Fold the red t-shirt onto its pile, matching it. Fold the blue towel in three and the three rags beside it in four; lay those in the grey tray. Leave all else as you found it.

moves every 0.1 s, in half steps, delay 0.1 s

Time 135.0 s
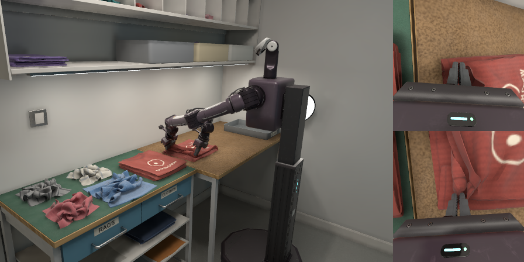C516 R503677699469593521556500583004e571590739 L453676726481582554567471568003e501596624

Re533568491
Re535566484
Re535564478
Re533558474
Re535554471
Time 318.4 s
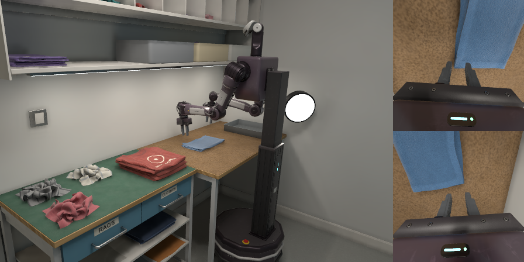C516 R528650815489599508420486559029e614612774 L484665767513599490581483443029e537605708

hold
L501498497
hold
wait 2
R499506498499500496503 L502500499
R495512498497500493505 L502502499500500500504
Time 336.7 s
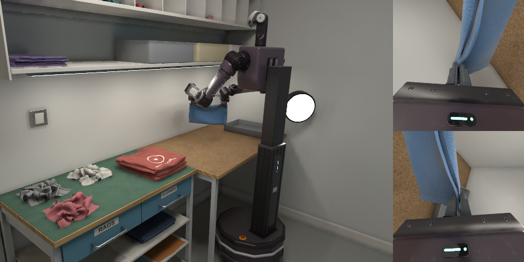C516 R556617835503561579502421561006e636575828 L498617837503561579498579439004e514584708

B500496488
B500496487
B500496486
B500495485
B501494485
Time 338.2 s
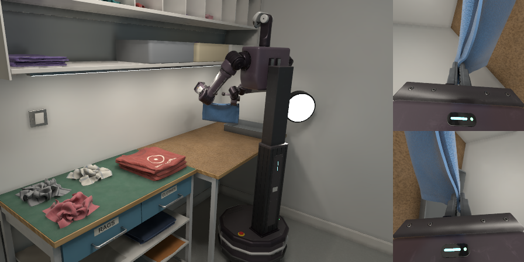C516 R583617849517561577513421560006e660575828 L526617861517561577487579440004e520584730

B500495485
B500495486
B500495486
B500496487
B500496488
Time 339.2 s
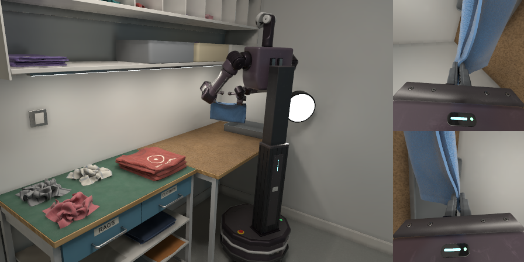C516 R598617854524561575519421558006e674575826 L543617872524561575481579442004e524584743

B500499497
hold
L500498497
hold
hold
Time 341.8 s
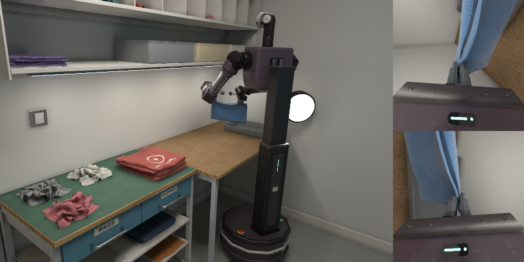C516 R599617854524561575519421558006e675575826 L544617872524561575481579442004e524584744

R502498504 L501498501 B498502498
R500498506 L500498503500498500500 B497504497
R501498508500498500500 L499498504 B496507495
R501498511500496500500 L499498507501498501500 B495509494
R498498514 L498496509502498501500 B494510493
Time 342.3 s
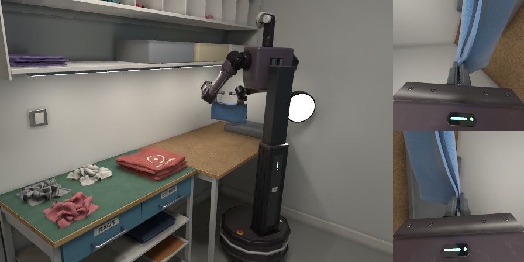C516 R600617855524561575519421558006e675575824 L544617873524561575481579442004e524584744

R497498516502498501500 L496498510500496500500 B493510492
R499498520502496501500 L497498513500496500500 B492511491
R500498521 L497498513 B491512490
R501498521500496500500 L497496513502496501500 B491513490
R499498520 L498498512 B492513490
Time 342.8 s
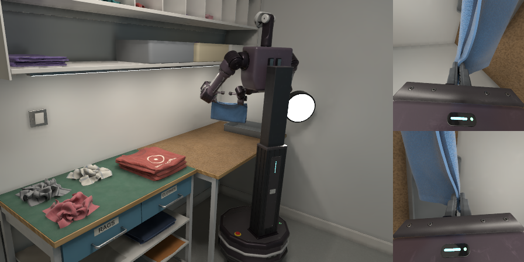C516 R600617855525561575519421558006e676573817 L544617873525561575481579442004e522583744

R499498520502498501500 L498498512500496500500 B492512491
R498500519500496503500 L494498513500496500500 B492511491
R501498518 L496498512 B493510492
R502498514500498500500 L501496508500498500500 B494509493
R502498511 L500498507500496500500 B495508494
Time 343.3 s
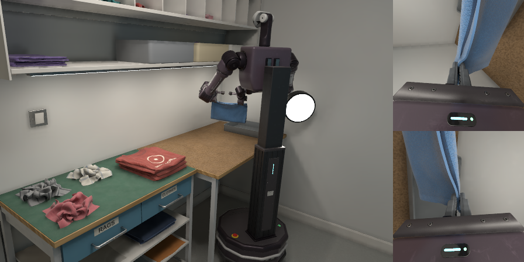C516 R600617855524561575520421558006e676572809 L544617872525561575481579442004e519582744

R500498510502498501500 L499498504 B496506495
L500498503 B497504497
R502498501
R498500499 L498498499 B500501499
R496500499500500500500 L492498497 B500501497
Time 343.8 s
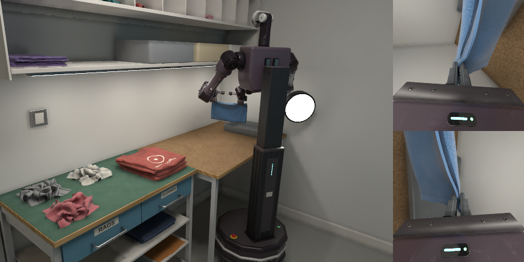C516 R600617854524561576519421558006e675571806 L544617872525561575481579442004e518582744

R490498500500498500500 L488498496502498501500 B499500495
R486496499 L483498493500496500500 B498500493
R482498497500496500500 L481496489500496500500 B498500491
R480498498500496500500 L477496491502496501500 B497501489
R474498502500496503500 L470498491502494501500 B497501487
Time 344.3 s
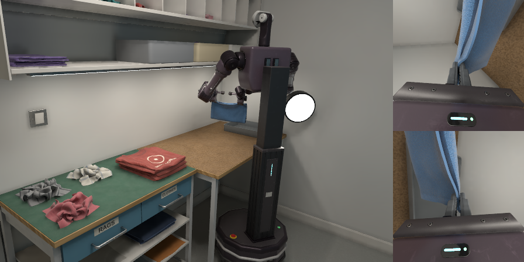C516 R599617854524561575519421558006e675571805 L544617872524561575481579442004e518582743

R469498503501494503500 L466500489500494500500 B497501485
R467498502500492500500 L463500487500494500500 B496500483
R463498502500492500500 L460498488500494500500 B496500481
R463498502502494501500 L456496486500492500500 B496501480
R461498502502492501500 L456496487500492500500 B495501479
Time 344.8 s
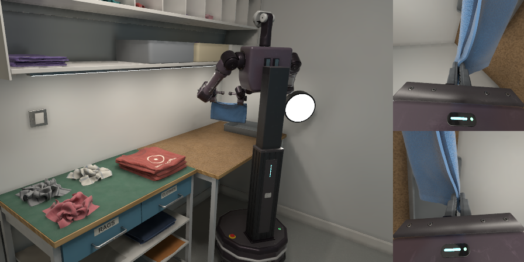C516 R599617855524561575519421558006e674571801 L544617872525561575481579442004e516582744

R457500502500492500500 L451498485502492501500 B495501478
R455496502499492502500 L452498484502492501500 B495501478
R455498503499490502500 L450498486500490500500 B495501477
R455498503500490500500 L448498486500490500500e492500489 B495501477
R456498502502492501500 L449498485499490502500 B495501477
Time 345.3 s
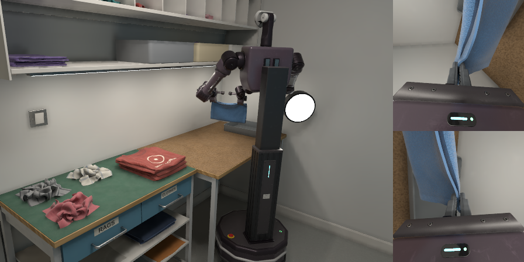C516 R599617854524561575519421558006e673570795 L544617872525561575481579442004e515581744

R456498503502492501500 L452498485499492502500 B495501477
R457498502499492502500 L452498484502492501500 B495501477
R460498502499492502500 L454496486502492501500 B495501478
R462498502502492501500 L456498486500492500500 B495501480
R462498502502492501500 L460498486500492500500 B496501481
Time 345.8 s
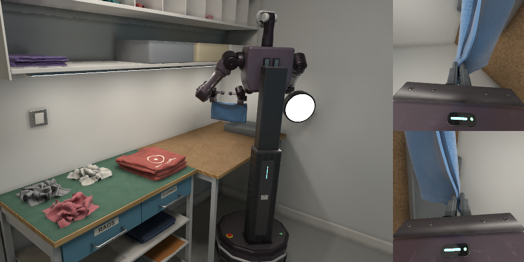C516 R599617854525561575519421558006e672569789 L544617872525561575481579442004e513581744

R467498502499494502500 L462498488500492500500 B496501482
R470498502499494502500 L467498490500494500500 B497501483
R474498501500494500500 L471498492501496503500 B497500485
R478498501500496500500 L473496491501496503500 B497500487
R481498500501496503500 L480498491500496500500 B497500490
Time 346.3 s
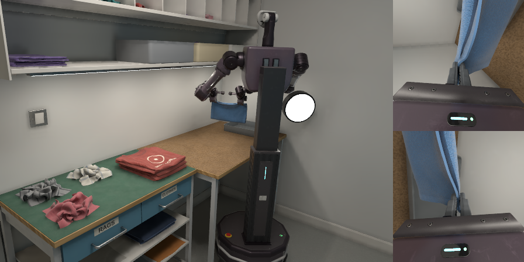C516 R600617855525561575519421558006e670568785 L544617873525561575480579442004e512580745

R486498498502496501500 L484498491500496500500 B498501492
R490498497500498500500 L487496494 B499500494
R494498498 L492496498 B499500496
hold
L503498497
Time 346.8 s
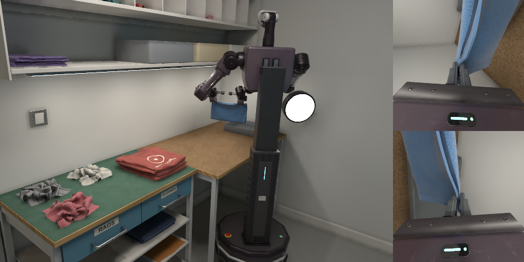C516 R600617854525561575519421558006e670567783 L544617873525561575481579442004e511579745

hold
hold
hold
hold
hold
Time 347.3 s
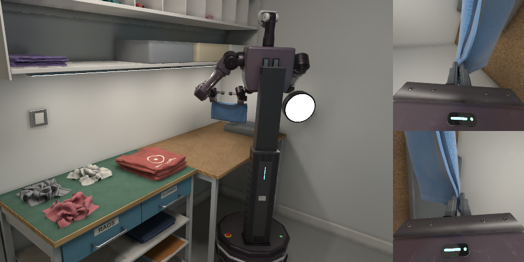C516 R600617854525561575519421558006e670567783 L544617872525561575481579442004e511579745

hold
hold
hold
hold
hold
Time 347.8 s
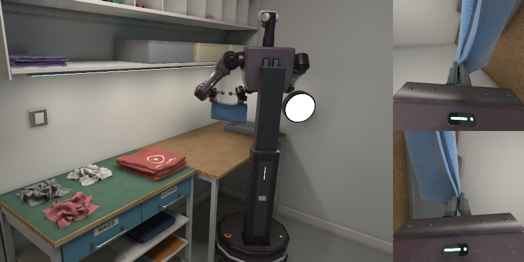C516 R600617854525561575519421558006e670567783 L544617872525561575481579442004e511579745

hold
hold
hold
hold
hold
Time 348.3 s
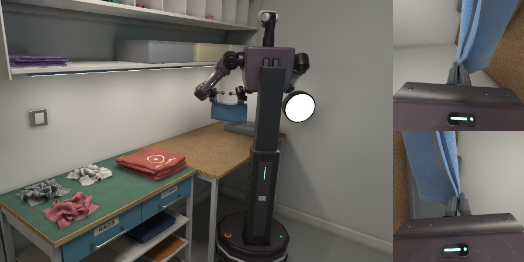C516 R600617854525561575519421558006e670567783 L544617872525561575481579442004e511579745

hold
hold
hold
hold
hold
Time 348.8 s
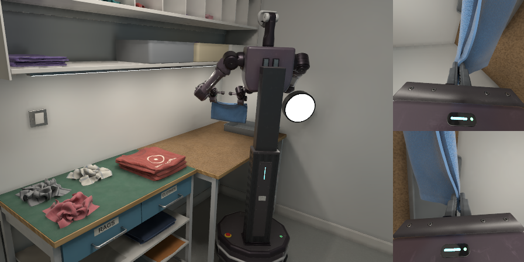C516 R600617854525561575519421558006e670567783 L544617872525561575481579442004e511579745

hold
hold
hold
R503496497e498510501 L503496497e500508508
Re500520500 Le500516508
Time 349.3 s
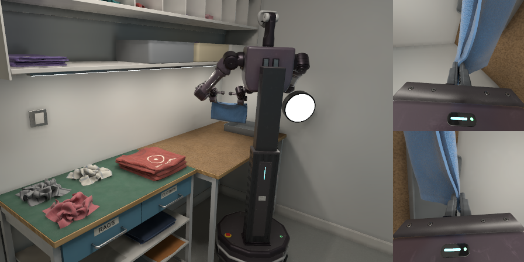C516 R600617854525561575519421558006e670567783 L544617872525561575481579442004e511579745

R502496499e500526500 L501494498e499522510
Re498530499 Le497524512
Re498536499 Le497528512
Re498538499 Le496530513
Re498538501 Le498530514
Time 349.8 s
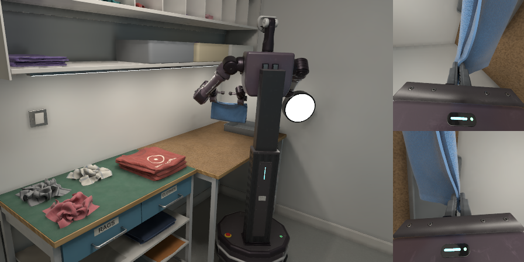C516 R600617854525561575519421558006e670575782 L544617872525561575481579442004e510586746

Re496538501 Le498530514
Re496536501 L503498497e498528514
Re496532501 Le500524515
Re496524501 Le500520513
R503500497e494516500 L502498499e501514511
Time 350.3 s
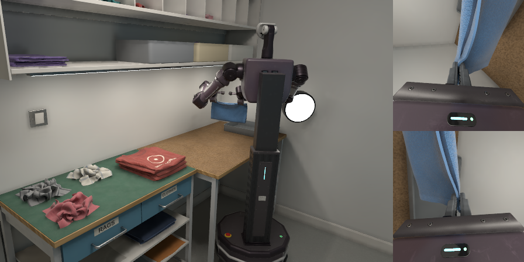C516 R600617854525561575519421558006e671585782 L544617872525561575480579442004e509594748

Re495510503 Le502508509
hold
R502498499
hold
hold
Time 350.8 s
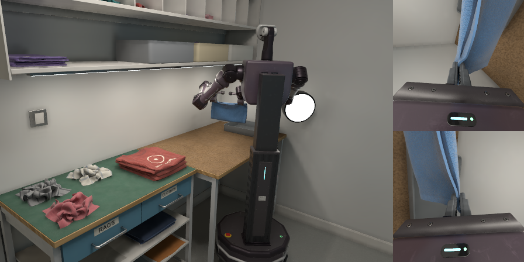C516 R600617854525561575519421558006e670588782 L544617872525561575481579442004e509596749

hold
hold
R501500502502502501500 L501500504502500501500
R501500511504502499500 L500500513504502499500
R499502518509502498500 L502500521509502498500
R497502524511502497500 L500502529511502497500
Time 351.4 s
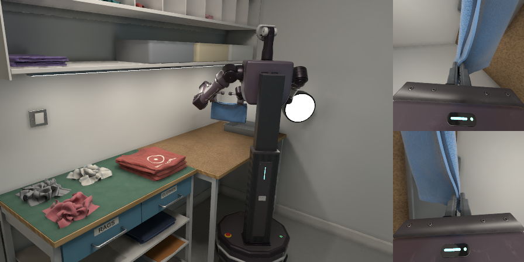C516 R600617856525560576519420557006e670587783 L544617874525560576481580443004e509596749

R498502527512504495500 L501502534512504495500
R498502529511504497500 L499500537514504496500
R497500526511504497500 L499502533514502496500
R500500523511504497500 L500500527511502497500
R500500515509502498500 L501500517507502498500
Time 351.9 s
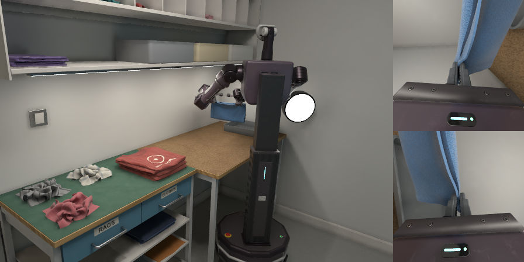C516 R598619864530551581518414548006e665580788 L544619884530550581483586453004e512596753

R502498509 L501498511504502499500
R501498502502500501500
L502496499502500499500
R503496497502500499500
hold
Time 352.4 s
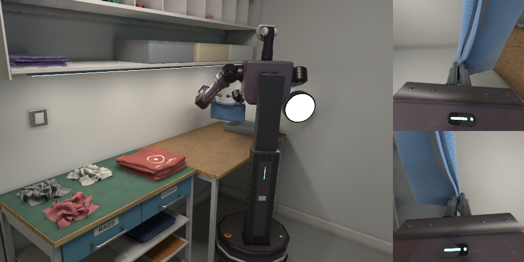C516 R598619867531548582517412544006e664578789 L543619887532547582483588456004e513596754

R501498496502500501500
hold
hold
R505498497 L503496497
hold
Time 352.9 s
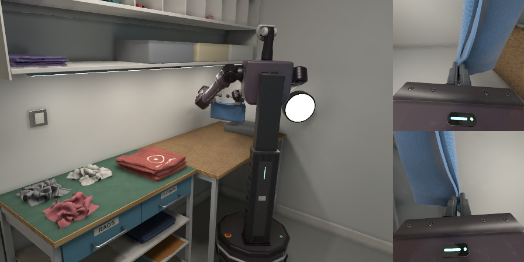C516 R598619867531547583517412544006e664577789 L543619887532547583484588456004e513596754

L503496497
hold
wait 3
B500500495
B499498482
B498497465
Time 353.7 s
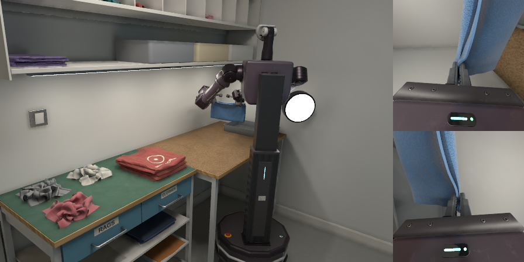C516 R600619867532547582517412544006e664577789 L545619888533547582483588456004e513596755

B496495450
B496494441
B496494440
B497496447
B497497459
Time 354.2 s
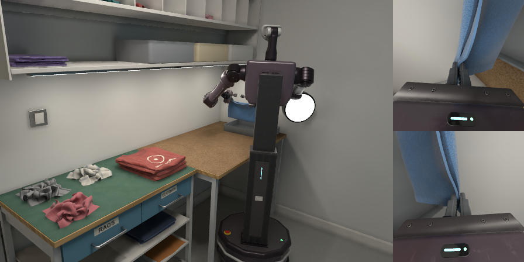C516 R636619863548547574526412539006e682577775 L588618895548547574475588461004e527596770

B498498477
hold
hold
hold
hold
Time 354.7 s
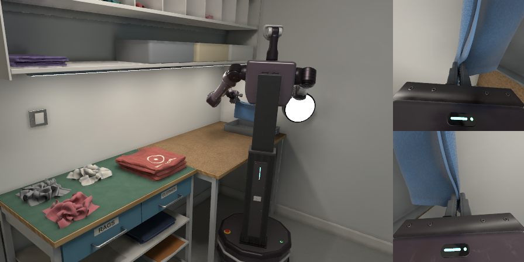C516 R645619861552547571527412538006e688577769 L598619896553547571473588462004e534596776

hold
hold
hold
hold
hold
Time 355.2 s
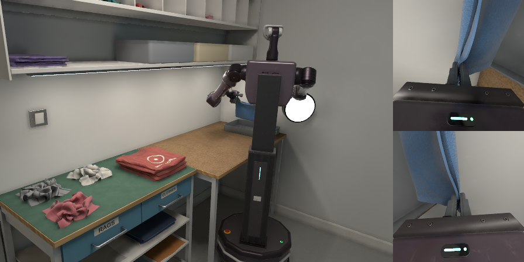C516 R646619861552547571528412538006e688577769 L599619896553547571473588462004e534596776

hold
hold
hold
hold
hold
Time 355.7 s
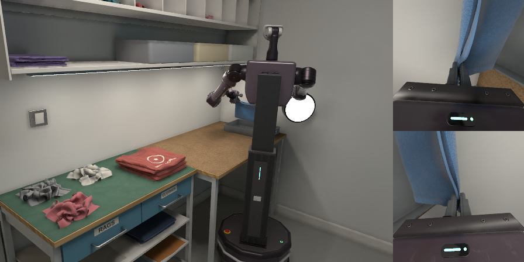C516 R645619861552547571528412538006e688577769 L598619896553547571473588462004e534596776

hold
hold
hold
hold
hold
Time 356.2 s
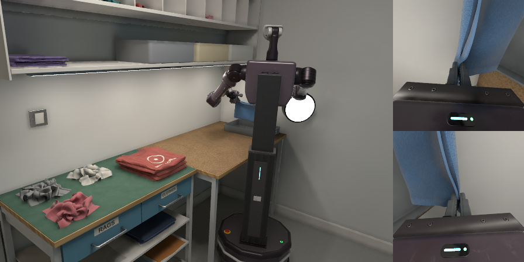C516 R645619861552547571528412538006e688577769 L598619896553547571473588462004e534596776

hold
hold
hold
hold
hold
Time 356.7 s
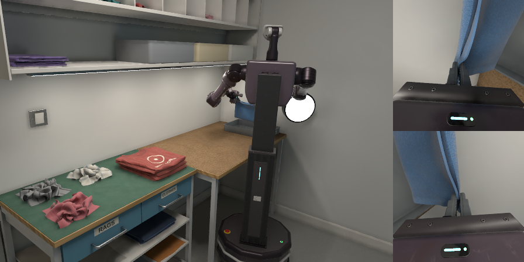C516 R645619861552547571528412538006e688577769 L598619896553547571473588462004e534596776

hold
hold
hold
hold
hold
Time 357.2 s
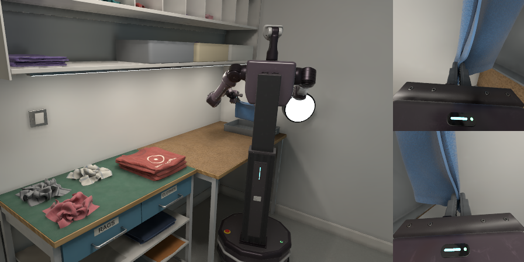C516 R645619861552547571528412538006e688577769 L598619896553547571473588462004e534596776

hold
hold
hold
hold
hold
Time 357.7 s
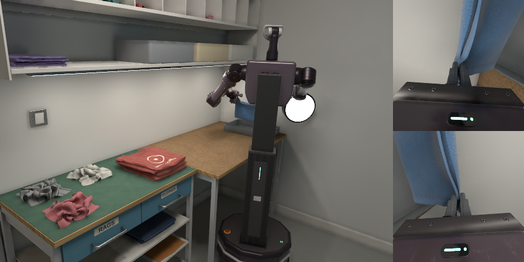C516 R645619861552547571528412538006e688577769 L598619896553547571473588462004e534596776

hold
hold
hold
hold
R506498500 L506498500
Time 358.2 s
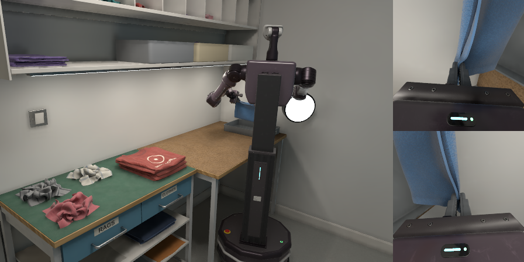C516 R645619861552547571528412538006e688577769 L598619896553547571473588462004e534596776

R510500504 L510500504
R514502510 L514500510
R518502514 L516502514
R520502516 L520502516
R520504518 L520504518
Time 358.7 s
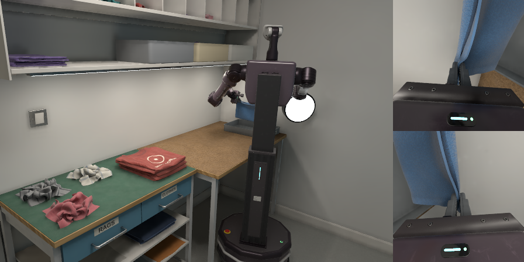C516 R648620864552547571528412538006e688577769 L601620899553547571473588462004e536596778

R522504518 L520504518
R522502518 L522504518
R522502518 L520502518
R522504520 L520502518
R518508518 L520508516500500502500
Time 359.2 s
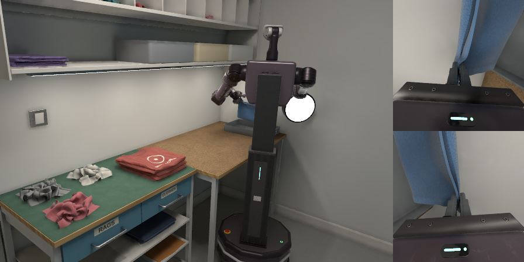C516 R654621871552547571528412538006e688575770 L607621905553547571473588462004e543594783

R518510516 L518510516
R516514516 L516514516
R516516516 L514514516
R516514516 L516514516
R516514514 L516514516
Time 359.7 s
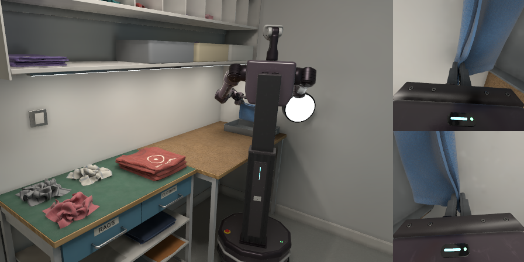C516 R658626876552547571528412538006e686574771 L611626911552547571472588462004e549591788

R514516514 L516516514
R514518512 L512516512
R512522508 L510522506
R508526504 L506524502
R506526500 L504524500
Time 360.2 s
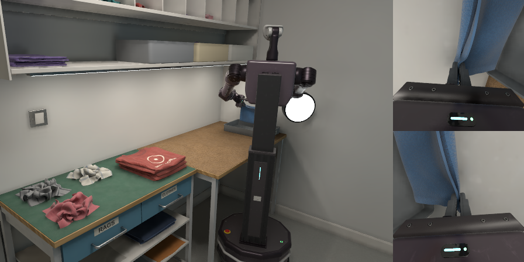C516 R662632881552547571528412538006e682574771 L615632915552547571472588462004e557587793

R502524496 L502524496
R496522488498500502500 L496520488
R492518480 L490516480500500502500
R488516476498502502500 L486514474498500502500
R486516474498502502500 L486516472496500502500
